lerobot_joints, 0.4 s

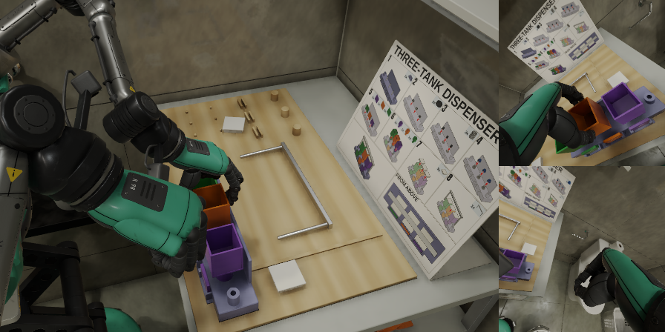R joints 133 91 -73 139 94 -113 68, 313 -318 323, 0 1 -100, 90 -44 -1, 0, tips 15 37 123, 18 49 125, 7 44 68, -10 41 61, -22 40 55. L joints 129 7 -106 108 78 -73 98, 422 -111 162, 0 1 -100, -99 11 1, 51, tips 16 -13 125, 24 -79 125, 6 -79 125, -10 -43 56, -22 -42 51. Torso joints 231. Base. Camera 268 -615 729, 30 67 -68, 91 -41 0
{"right_j1.pos": 133.0, "right_j2.pos": 90.5, "right_j3.pos": -72.7, "right_j4.pos": 139.2, "right_j5.pos": 93.7, "right_j6.pos": -113.1, "right_j7.pos": 68.4, "right_grip.pos": 0, "right_thumb_x.pos": 15.2, "right_thumb_y.pos": 36.8, "right_thumb_z.pos": 122.6, "right_index_x.pos": 17.6, "right_index_y.pos": 48.6, "right_index_z.pos": 124.8, "right_middle_x.pos": 6.7, "right_middle_y.pos": 44.1, "right_middle_z.pos": 68.4, "right_ring_x.pos": -9.8, "right_ring_y.pos": 41.2, "right_ring_z.pos": 60.8, "right_little_x.pos": -21.6, "right_little_y.pos": 40.1, "right_little_z.pos": 55.0, "left_j1.pos": 128.7, "left_j2.pos": 7.2, "left_j3.pos": -105.9, "left_j4.pos": 108.2, "left_j5.pos": 78.2, "left_j6.pos": -73.0, "left_j7.pos": 98.1, "left_grip.pos": 53, "left_thumb_x.pos": 15.9, "left_thumb_y.pos": -13.3, "left_thumb_z.pos": 124.5, "left_index_x.pos": 23.9, "left_index_y.pos": -78.9, "left_index_z.pos": 125.3, "left_middle_x.pos": 6.4, "left_middle_y.pos": -78.9, "left_middle_z.pos": 125.3, "left_ring_x.pos": -10.0, "left_ring_y.pos": -43.2, "left_ring_z.pos": 55.7, "left_little_x.pos": -22.1, "left_little_y.pos": -42.3, "left_little_z.pos": 50.9, "t1.pos": 231.3, "forward.pos": 0.0, "left.pos": 0.0, "turn_left.pos": 0.0}

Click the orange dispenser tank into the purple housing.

{"right_j1.pos": 133.0, "right_j2.pos": 90.5, "right_j3.pos": -72.7, "right_j4.pos": 139.2, "right_j5.pos": 93.8, "right_j6.pos": -113.1, "right_j7.pos": 68.4, "right_grip.pos": 0, "right_thumb_x.pos": 15.1, "right_thumb_y.pos": 38.9, "right_thumb_z.pos": 122.0, "right_index_x.pos": 17.2, "right_index_y.pos": 50.3, "right_index_z.pos": 124.6, "right_middle_x.pos": 6.7, "right_middle_y.pos": 44.1, "right_middle_z.pos": 68.7, "right_ring_x.pos": -9.9, "right_ring_y.pos": 41.1, "right_ring_z.pos": 61.2, "right_little_x.pos": -21.4, "right_little_y.pos": 39.8, "right_little_z.pos": 55.3, "left_j1.pos": 127.8, "left_j2.pos": 6.8, "left_j3.pos": -106.7, "left_j4.pos": 108.6, "left_j5.pos": 76.8, "left_j6.pos": -72.6, "left_j7.pos": 99.2, "left_grip.pos": 38, "left_thumb_x.pos": 17.8, "left_thumb_y.pos": -36.2, "left_thumb_z.pos": 120.5, "left_index_x.pos": 22.7, "left_index_y.pos": -66.8, "left_index_z.pos": 124.2, "left_middle_x.pos": 6.2, "left_middle_y.pos": -68.8, "left_middle_z.pos": 123.2, "left_ring_x.pos": -10.1, "left_ring_y.pos": -43.5, "left_ring_z.pos": 55.7, "left_little_x.pos": -21.7, "left_little_y.pos": -42.3, "left_little_z.pos": 50.8, "t1.pos": 231.3, "forward.pos": -0.1, "left.pos": -0.1, "turn_left.pos": 0.0}
